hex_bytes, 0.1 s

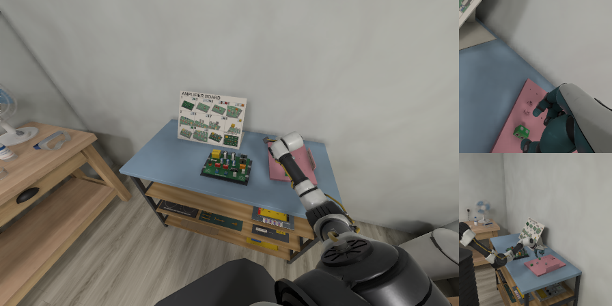R 268 576 627, 2 99 14, 14 -14 98, 24, tips 15 20 124, 15 74 126, 6 44 74, -10 40 66, -21 39 59. Base. Head -26 41. Camera 636, 1 68 73, 100 -1 0

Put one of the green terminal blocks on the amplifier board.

7FF7F9838800800800CC38008008008007EF802800800800800800800800800800800800800800800
